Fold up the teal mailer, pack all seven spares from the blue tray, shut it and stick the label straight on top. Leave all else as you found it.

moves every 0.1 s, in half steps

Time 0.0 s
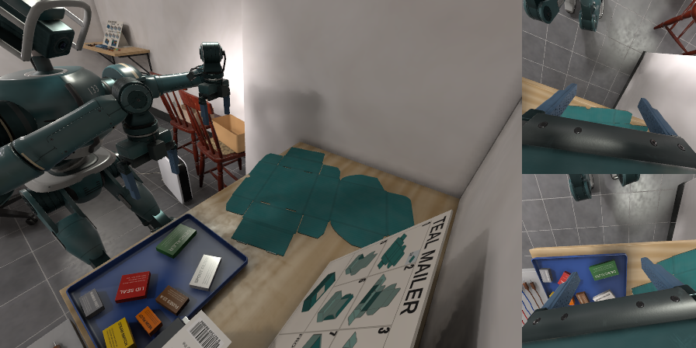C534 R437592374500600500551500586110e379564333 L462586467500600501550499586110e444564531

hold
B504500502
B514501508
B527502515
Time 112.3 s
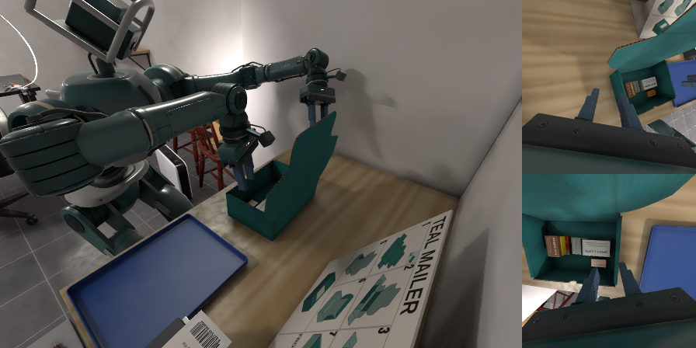C534 R492593376518598502466508406036e433540317 L549580433505582442410479462036e491559509

R493468432499458478500 L517490467484526487500
R492470436499460478500 L517492467484524487500
R495472437499460478500 L515492468485524489500
R499470438499462480500 L514492472485522489500
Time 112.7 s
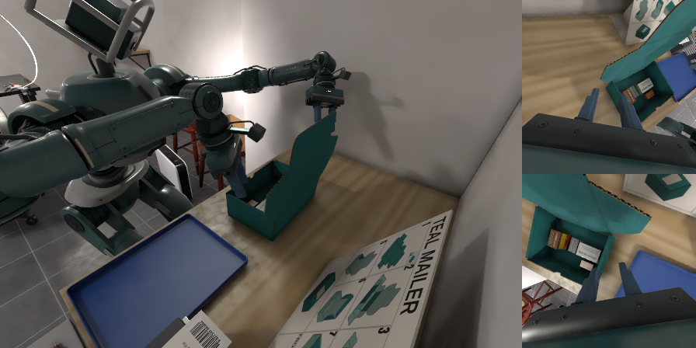C534 R491586362533594509497510401036e418544306 L552578427500574433403484482036e493561502

R510470442500464482500 L514490472487522489500
R524470449500468484500 L512492474487520491500
R536472456499474486500 L510492475488520493500
R542474461499478488500 L511496477488518493500
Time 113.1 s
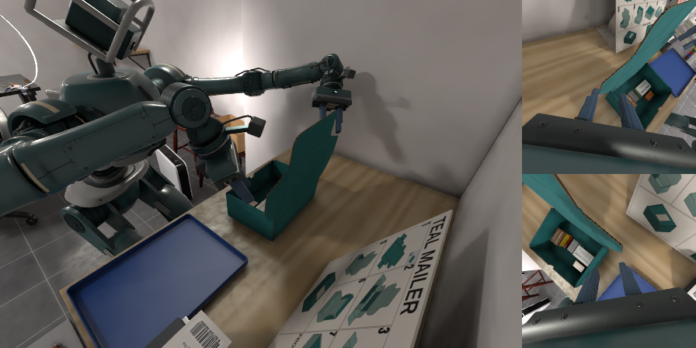C534 R495580351541590517522509403036e411548301 L555576421494568427401490499036e495561494

R534482473500484492500e502496501 L508496484492514492500
R517492487e503492503 L504498491
Re500494502 L501498498
hold
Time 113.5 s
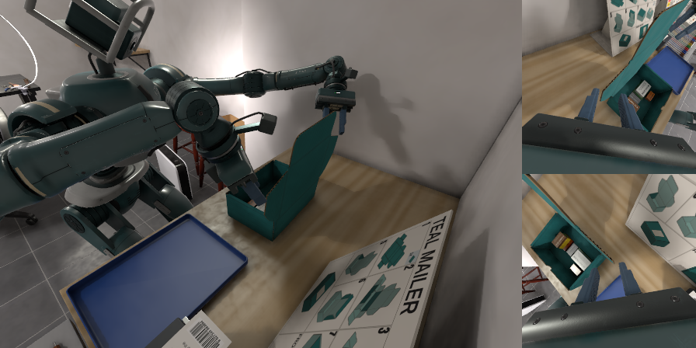C534 R499577347543588520529508405036e411547302 L556576419491566425400493505036e495561489

hold
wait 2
L500498502
hold
hold
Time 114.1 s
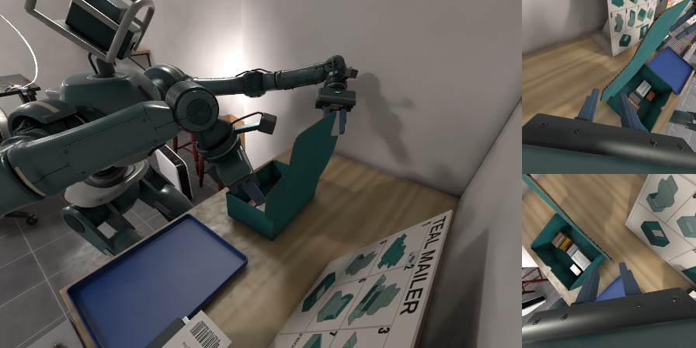C534 R499577347543588520529508405036e411547302 L556575419492566425400493505036e495561489

hold
R509516504 L500510490
R519534510 L497518480
R523542511 L498524474
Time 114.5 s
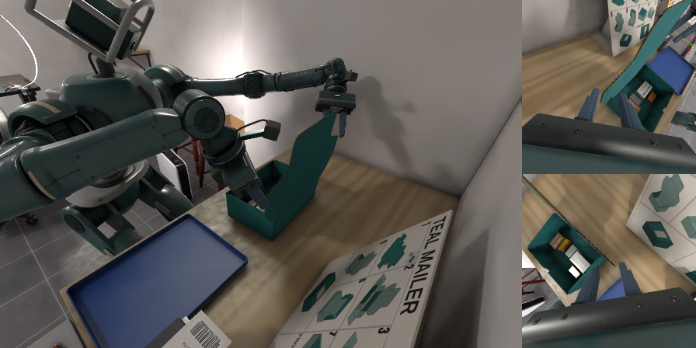C534 R502582349543588520529508405036e413548302 L556578416492566425400493505036e495561489

R519540510 L498522476
R516532506498500499500 L497518480
R512526507500500498464 L497514486498498500492
R501514512 L489508497
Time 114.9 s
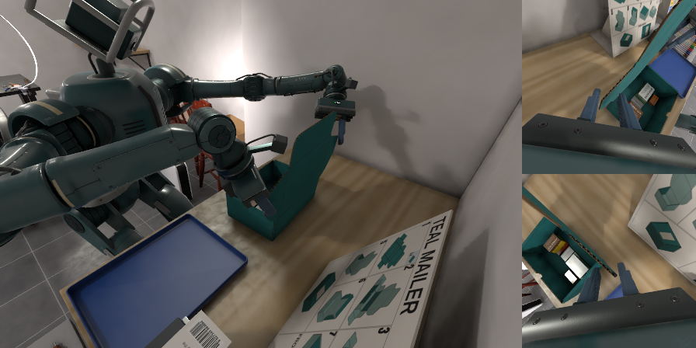C534 R505588350543588520529507405027e416550303 L555581412492565425400493505028e495564487

R487504516500500500500 L483502508500500500489
R484496518 L478496512
R484496520 L475496508500500500492
R488496519 L475498506
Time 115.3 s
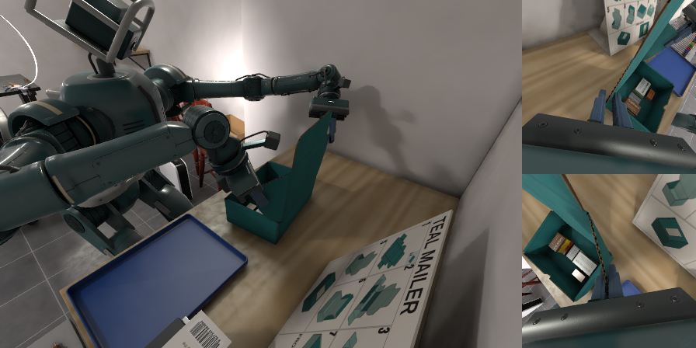C534 R502588354543588519529507405002e415550303 L551581414492565425400493504013e495566494

R489498523500504500500 L474498504500498500500
R491498529497520497500 L471500501499482496497
R490500533492538494500 L471502501496462491500
R490502535491548490500 L467502500493452489500
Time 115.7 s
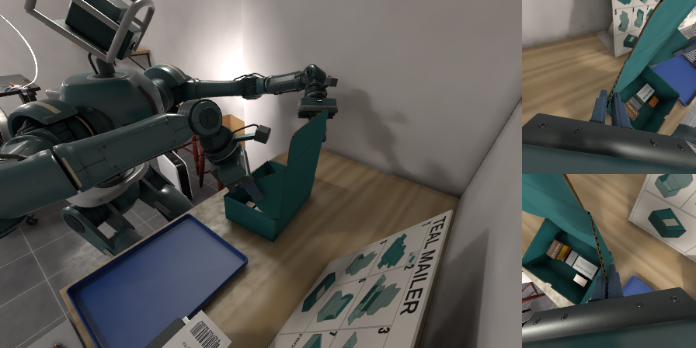C534 R499588359548587507510502401002e417547304 L545581416509564424401498486010e492568506

R493504537491550490500 L467504500496448491500
R496504534493552487500 L468506496498446492500
R498504533493554487500e557470546 L468506496499446494500
R500504533495554487500e561468555 L469506493497446497505
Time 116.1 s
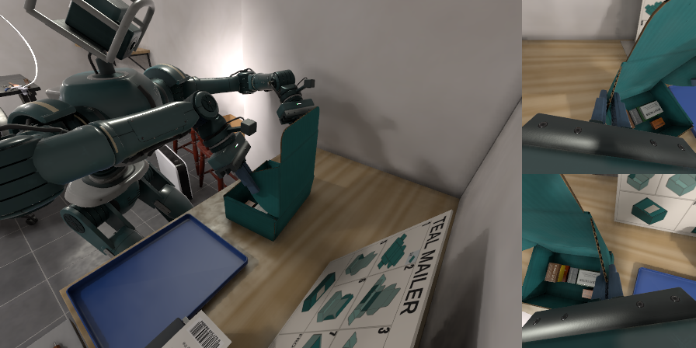C534 R498589366554582482472498404002e426542311 L538582415541562433413502450010e487566518

R502506533494554485500 L473506492498444499500
R505508530494554485500 L477508491496444501500
R507508527496552484500 L479508491494446501497
R499514523488534478500 L477512499494462500500
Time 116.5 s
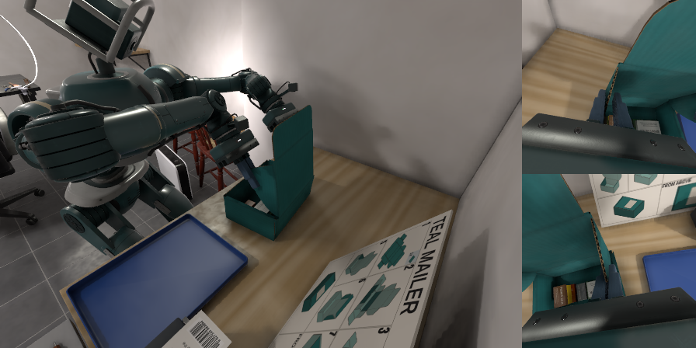C534 R499591371552576460438501422002e439538324 L533584413563560450438500422012e489565514

R490522517479514472500 L476520510495484497500
R485528514474502469500 L478526518495496497500
R484528512472498470500e532492554 L480528519495500497500
R486528512472498472500e531478568 L482528517497502495500
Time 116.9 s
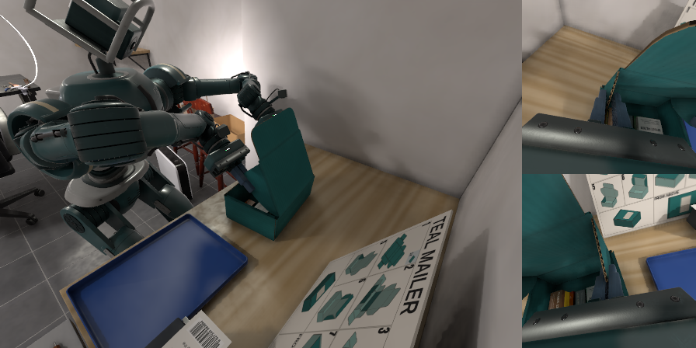C534 R496596374567554449437504422002e446538333 L528589417566556450441499419012e487568517

R490528509473500474500e533482576 L483528515497502497500e487512524
R493530504471502476500e535492582 L484532512498502499500e486510520
R495526503476500477500e532506572 L490528511497502497500
R496516501484502487500 L483510515
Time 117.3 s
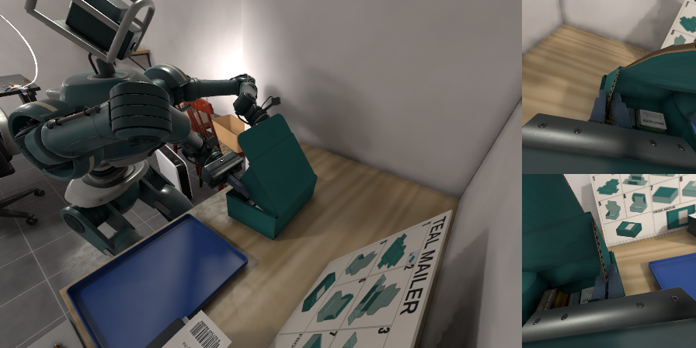C534 R495601376575533442438503421002e452536347 L525595419567553448440499420012e485571521

R498508500493502496500 L476490518
R500502498 L472478521
L475478523
L502476541514514499500
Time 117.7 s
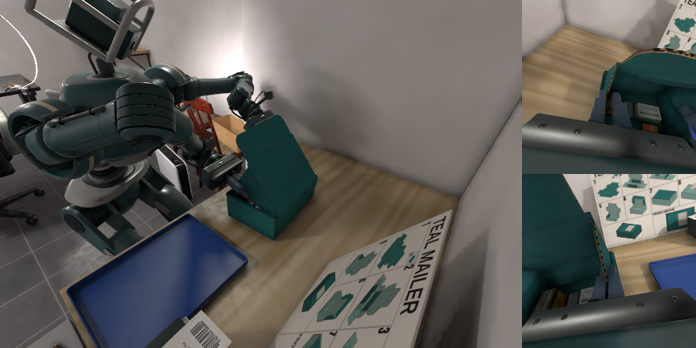C534 R494602376575531442438502421002e453537349 L520591424567553448439500421012e482570526

L536472561530532497540
R500500500498502500500e502502501 L553464565540546494540e460448547
Re501500504 L550456553544550493540
L540446521548556492536
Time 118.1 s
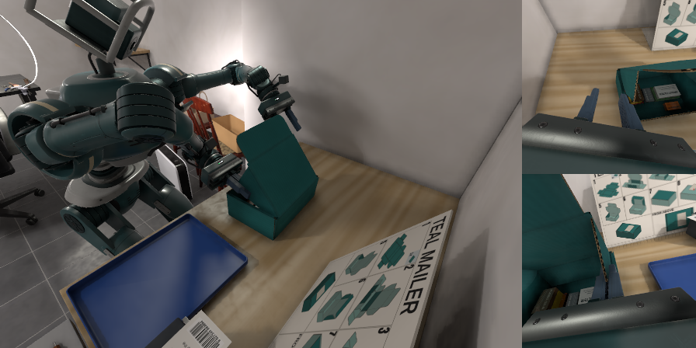C534 R494602376575531441438502422002e453537349 L530583436552566447418522447041e475561534

L524436482552562493500
L513430452552564493500
L508430442552562493500
L503434439551560491500
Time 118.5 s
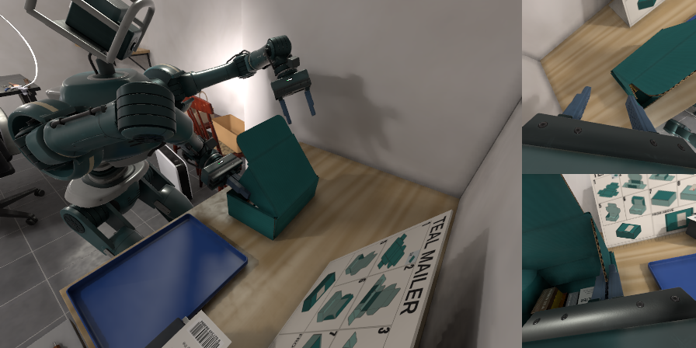C534 R494602376575531441438501422002e453537349 L533568427533583456407536500063e485550518

L497442439551558491500
L482458436546552493500e516434389
L468480436539546492500e504444406
L458494438533538494500
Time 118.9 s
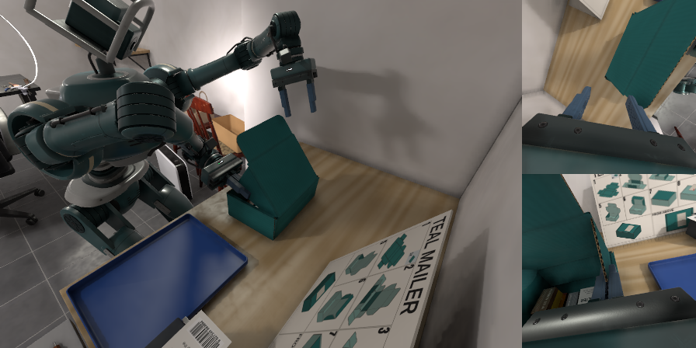C534 R494602376575531441438501422002e453537349 L528561414524593474417534545063e489537495

L454504441530532495500
L465506459519522495500
L483504482508510498500
L498500499
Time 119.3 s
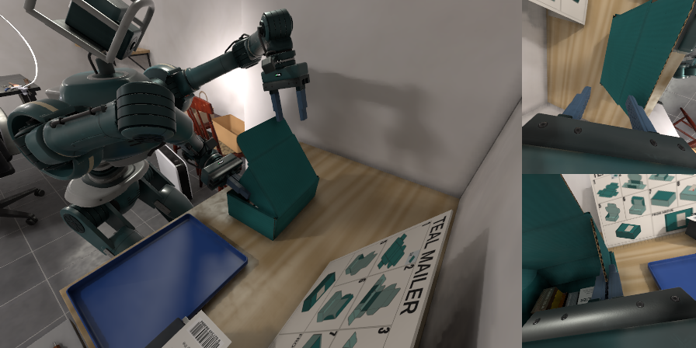C534 R494602376574531441438501422002e453537349 L523561406523596482425529559063e489533483

hold
hold
L493508506
L481522515
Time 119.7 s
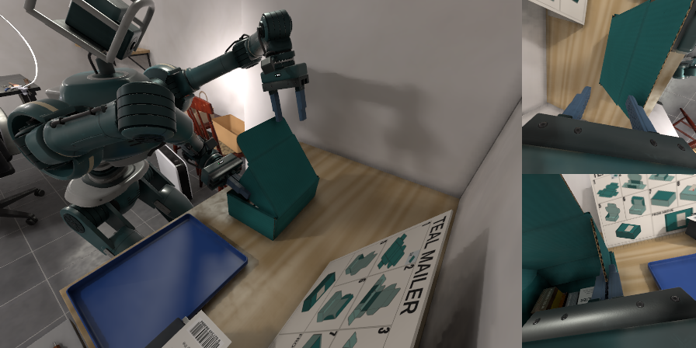C534 R494602376574531441438501422002e453537349 L522562407523596482424529559063e489533484

L471534524
L467538527
L471546524
L478558518502500501505
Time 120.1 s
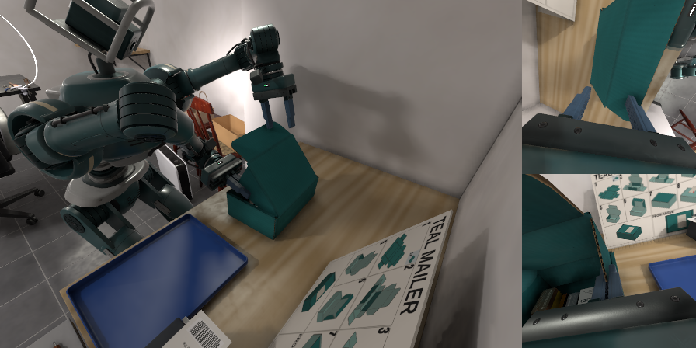C534 R494601376575529441438501422002e454537350 L516569412524595481424530558063e490537492

L490566509
R501502498 L502564500500502502497
L513558493
L519550487500500500484
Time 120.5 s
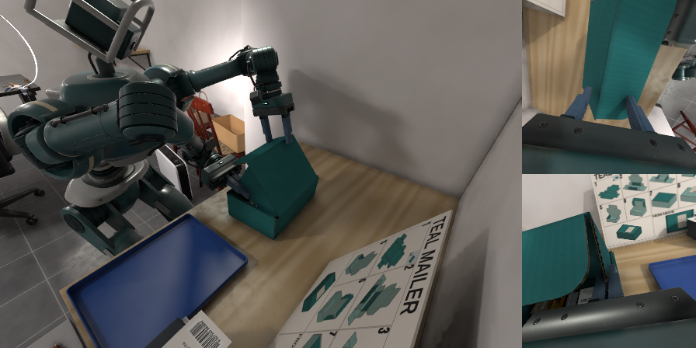C534 R495602376575530441438501422002e454537350 L516582412523596482425529559055e491542494

L521542485
L521532485500500500492
L519534485
R500498502502500501515 L517536487
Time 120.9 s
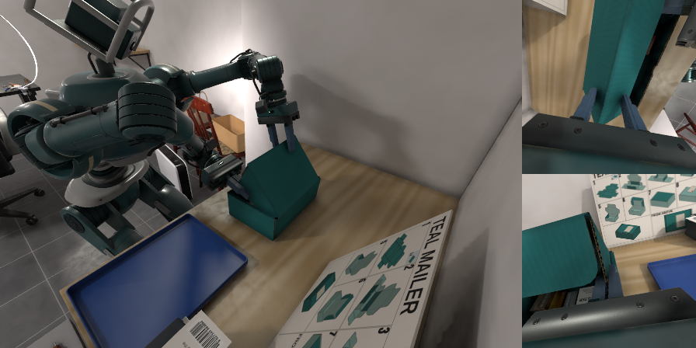C534 R494602375574530440437501422002e454537350 L519585409524595481425531558044e493545491

R500498502502500500512 L512528491
hold
L501512496
hold
R489492513
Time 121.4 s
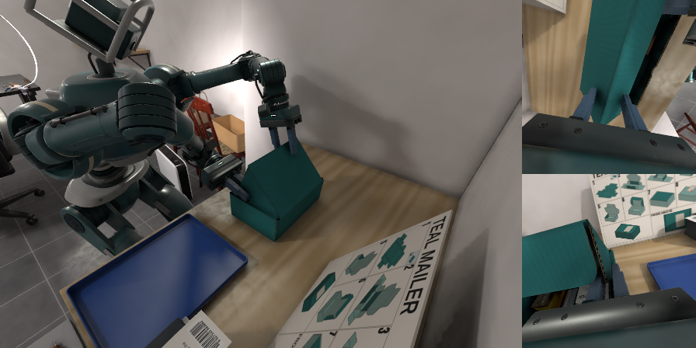C534 R494602375574530440437501422014e454537350 L521587408524595482425530559045e493546490

R468484531e500474535
R453476543e498458558
R448474546e493448570
R450482514e483448549 L501510498
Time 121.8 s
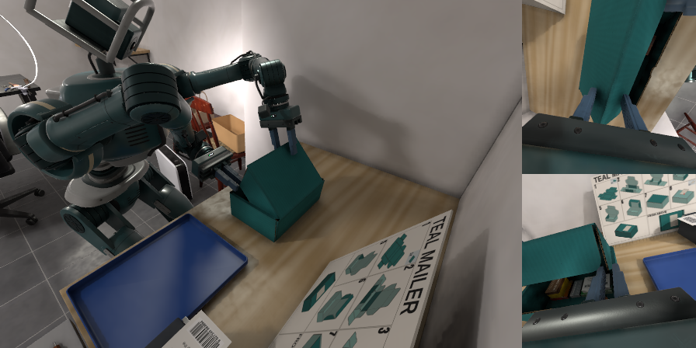C534 R487599381574531441437501422014e453531360 L521588408523596482425530559045e493546490

R457492469e478458503 Le502496500
R469500425e476470454
R484502403500500502500e467476426
R493502421e470482437 L499514502494498491500
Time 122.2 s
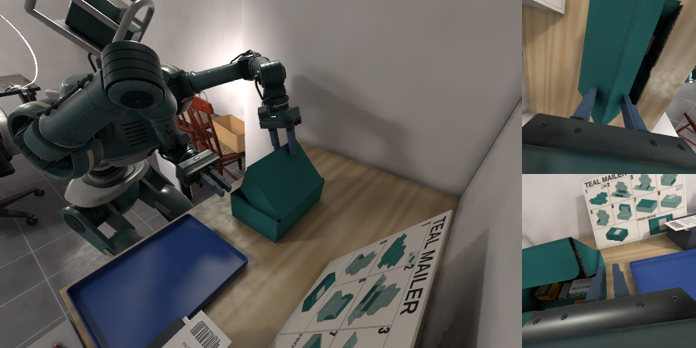C534 R479597373575531441437501422014e448523354 L521588408523596482425529559044e493545490

R497502462 L492528510484498477500
L487540516475500467500
L487544516473500466500
L488544511471500466500
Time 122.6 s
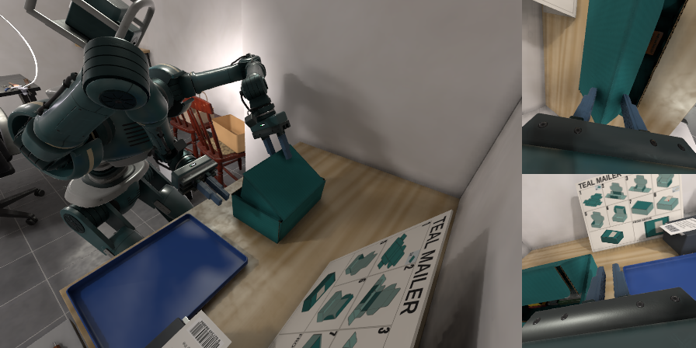C534 R479597365574531441437501422014e446522350 L518595410542585468433553553044e492550502

R500500500 L490542509471498466500
L489530507488500486500
L491514506515500517500
L497498503532500537500
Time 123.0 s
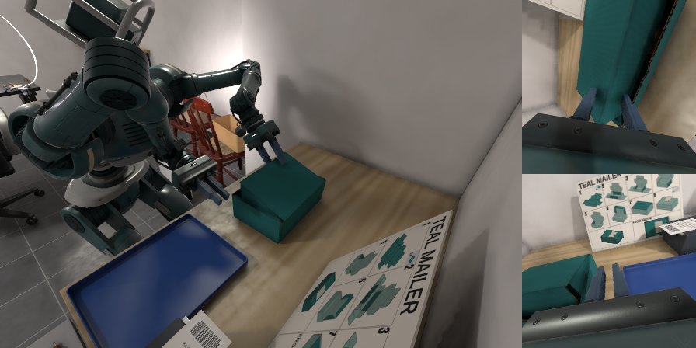C534 R479597365574531441437501422014e446522350 L516601412549578462438562548044e491554507

L497494503536500547507
L493494504534500545500
L489496505528500538525
L485500508524500531500
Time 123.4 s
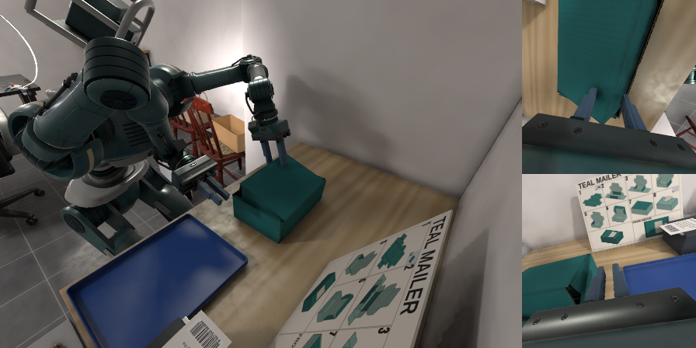C534 R479597365574531441437501422014e446522350 L515600413525595481425531558043e493549496

L483504513518500522537
L483510515512500516500
L484516512510500514530
L486520512509500512500
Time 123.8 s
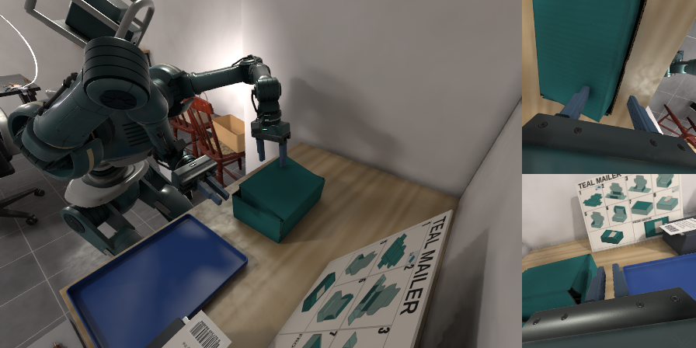C534 R479597365574531441437501422014e446522350 L511601415509599493421512561073e493549492

L490524509509500510500
L493526506
L497528503
L499524502
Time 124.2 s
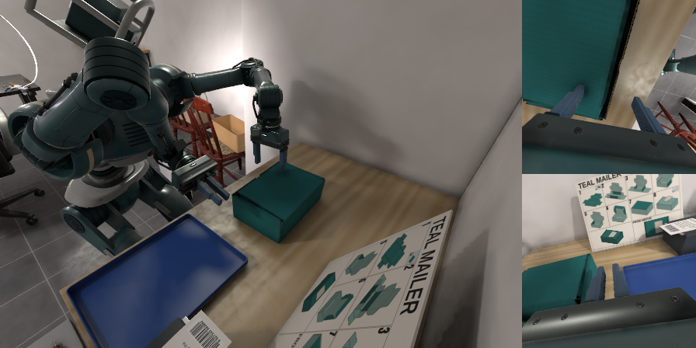C534 R479597365574531441437501422014e446522350 L510606417505600496421506561085e494551492

L499520502
hold
L500506500
hold
L500502500
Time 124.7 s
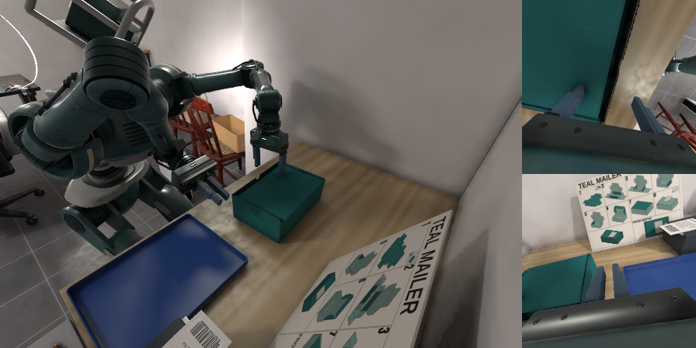C534 R479597365574531441437501422014e446522350 L509608417505600496421506561085e494552492

R500500500500500500516
R501502487498502507500 L500494500
R500504467493508520500 L500482500
R498506443486514534500 L505468497
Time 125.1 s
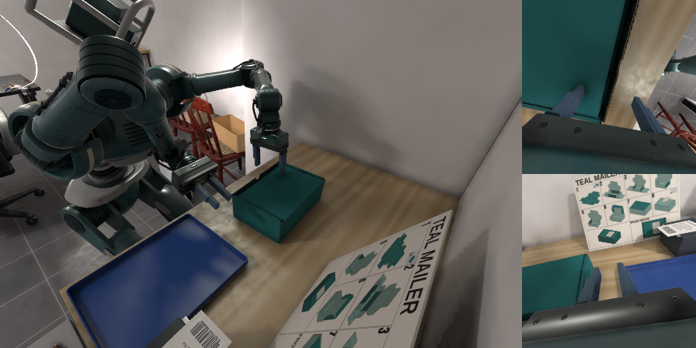C534 R479597362571534438436495424030e444521347 L509607417505600497421506561085e494552492

R496508427480516544500 L513460493500500502500e497476488
R494510419478518551500 L521462486
R494510417478520553500e475486475 L531468482502502501500
R494508419478520551500e483494482 L536476479502502501500
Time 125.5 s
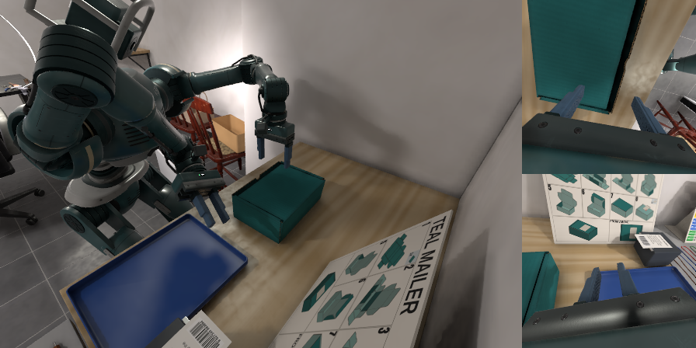C534 R478599346548545424434461436030e438518340 L514599414504600497421504561085e494548488

R495504421477518549500e490512469 L536478479502500501460
R493504423479518548500e496522466 L536480479500500502460
R492504426481518546500 L536480479500500502460
R493504432480516544500 L534484479502500501460
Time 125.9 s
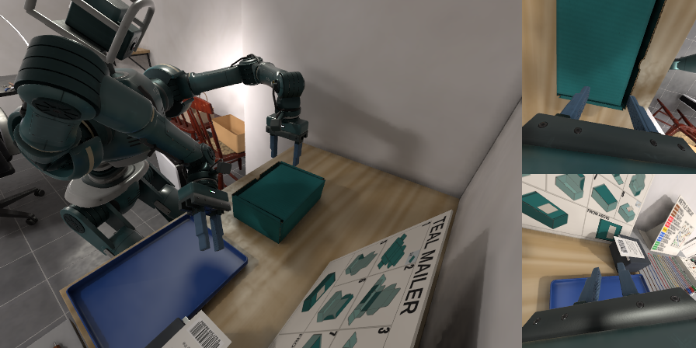C534 R476600329521544413446431452030e436521335 L521595410502600498421502562063e494547480

R496504435480516544500 L533484482502500501465
R500510442482514542500e520534491 L531486482
R504516451483514539500e525550485 L531486482500502500500
R507524463484514535500e531556492 L529486483
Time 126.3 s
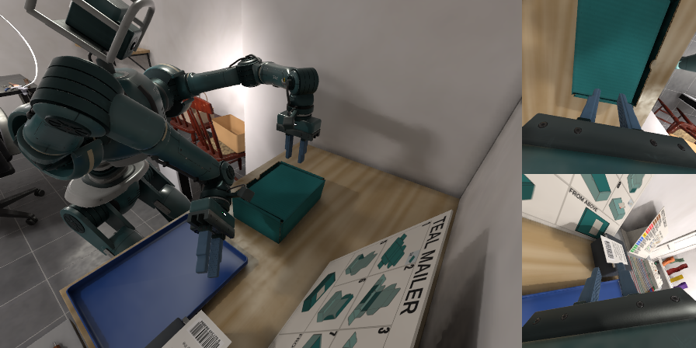C534 R476602317498535406466412468030e440528333 L528591406501600500422501562028e493546471

R514532474485512532500e538562503 L525488485500500502500
R513528484489508523500e530550505 L518490489
hold
hold
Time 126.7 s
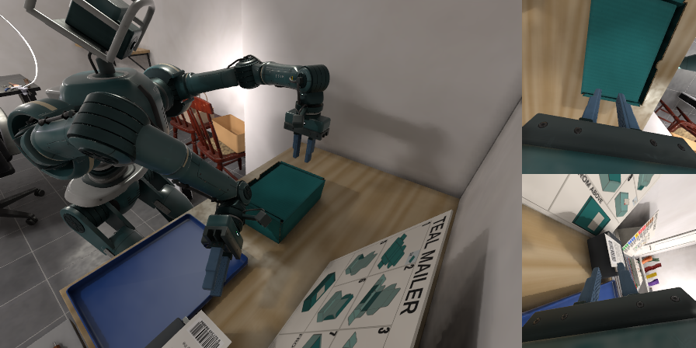C534 R478608313487527405480405476030e446537334 L532589404499600500422500562028e492545466

L500500502
hold
R501502487500500500500
R501502469e488508478
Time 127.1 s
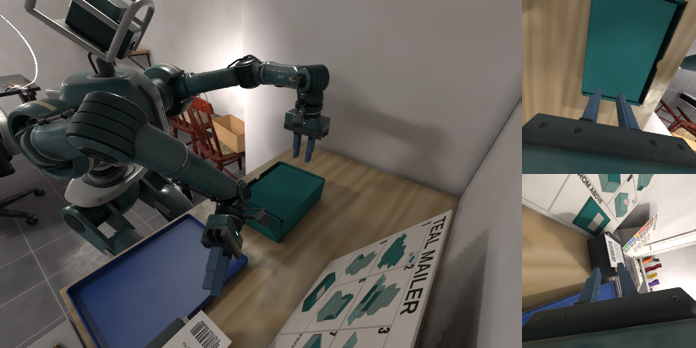C534 R478607312487527404479405476030e446537333 L532589404500600500422500562028e492545466

R500500457e482510467
R498500457e479510466
R497498464e481506472
R495498472e484504477
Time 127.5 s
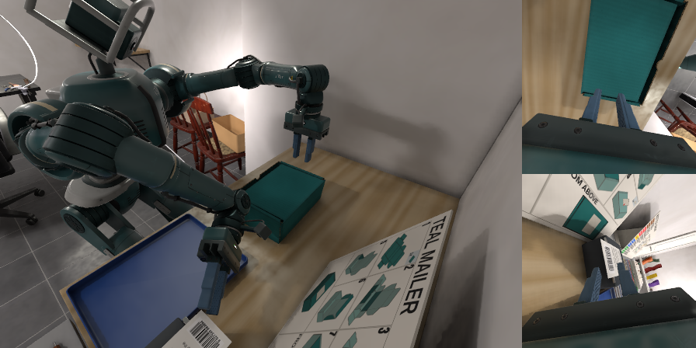C534 R478607304487527404479405476030e442539327 L532589404500600500422500562028e492546466

R496498483e490502486
Re497502495
hold
R500500500500500500470
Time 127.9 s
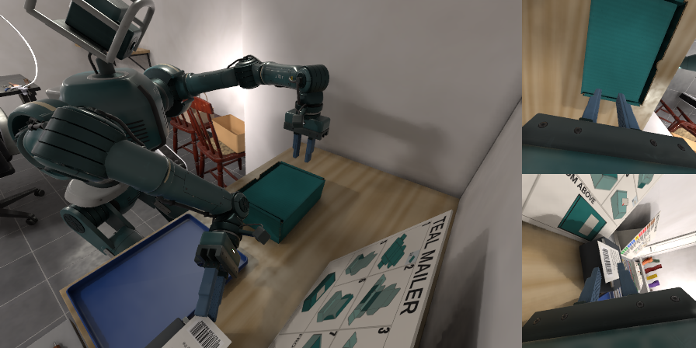C534 R478607302487527404480405476030e440539325 L532589404500600500422500562028e492546466

hold
hold
hold
hold
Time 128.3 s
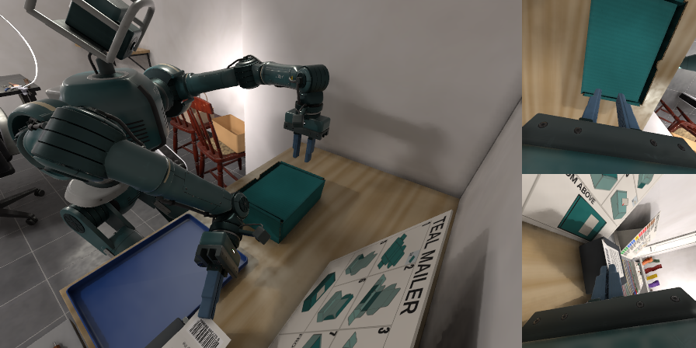C534 R478607302487526404479405477001e440539325 L532589404500600500422500562028e492546466

hold
hold
hold
R502492500
R502478500
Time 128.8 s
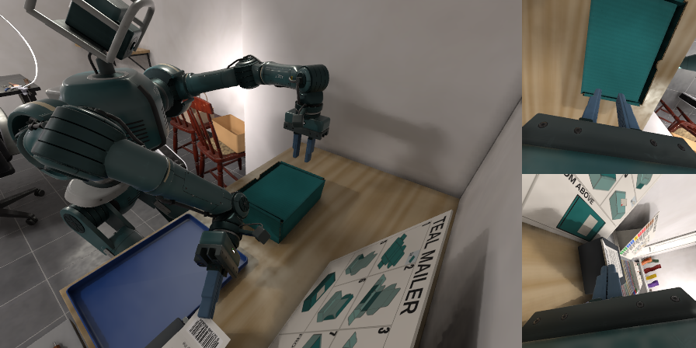C534 R478607302487526404480405477000e440539325 L532589404500600500422500562028e492546466

R500460502
R503448505500498500500
R504434517500490500500
R509430537500480500500
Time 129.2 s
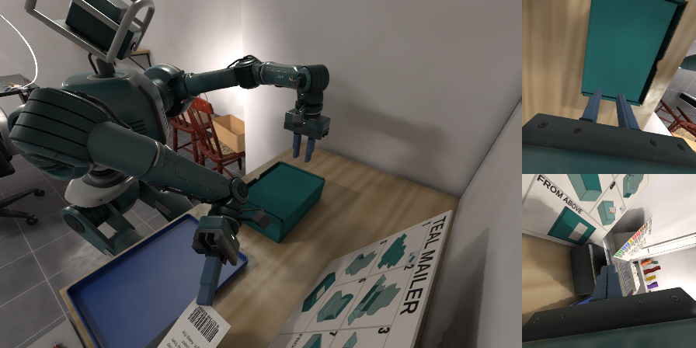C534 R478598302488526404480405476000e436532325 L532589404500600500422500562028e492546466

R515446562500468500500
R523472583498458500500
R525490593498452500500
R526494597500452500500
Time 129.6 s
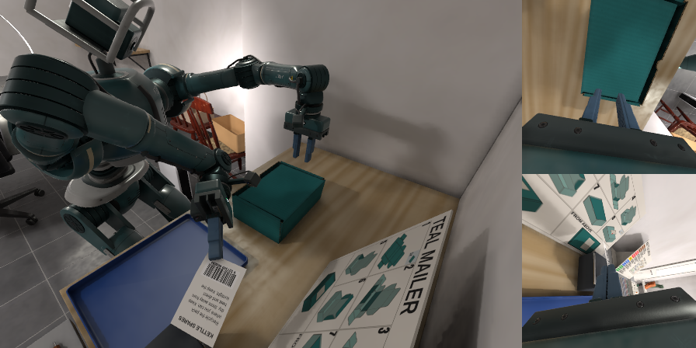C534 R482588319517526405488405472000e435524329 L532589404500600500422500562028e492546466

R524494595500452500500
R524494595500452500500e509478535
R523494593500454500500e509480535
R525498591500454500500e510486533
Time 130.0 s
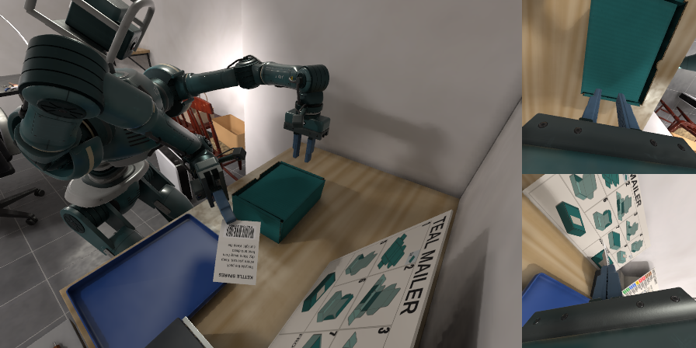C534 R487587339549526417498405469000e437520336 L532589404500600500422500562028e492546466

R526502588500456500500e511490528
R528504586500456500500e511492526
R531506583500456500500e510496524
R530508579500458500500e511498520
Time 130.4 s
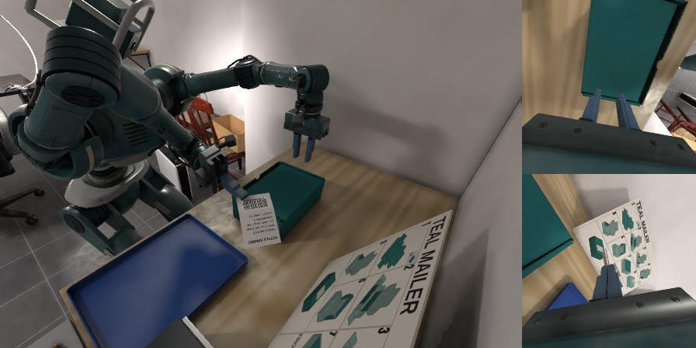C534 R493588357573526437508405471000e439519342 L532589404500600500422500562028e492546466

R529510577500460500500e511500518
R529510575500460500500e510500514
R527510574500460500500e508500515
R524508570500462500500e507500513
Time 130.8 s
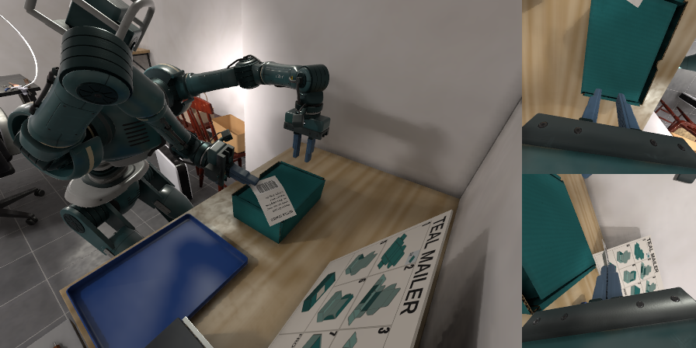C534 R498589372587526457515405474000e442519346 L532589404500600500422500562028e492545466

R523508566500464500500e507502511
R522508565500466500500e506504507
R519508561500468500500e505504505
R517506553500472500500e505504505
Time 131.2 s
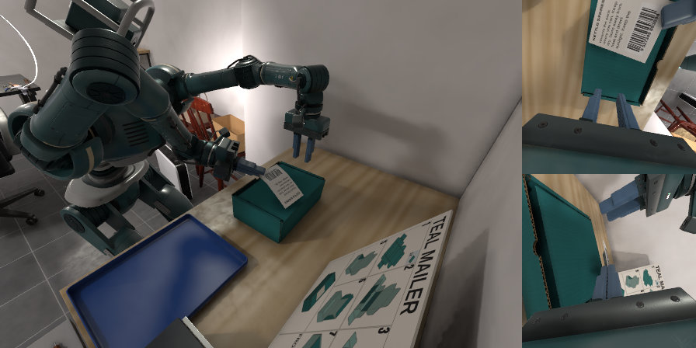C534 R504591387595526483522405479000e443520348 L532590404500600500422500562028e492546466

R510504533500482500500
hold
hold
hold
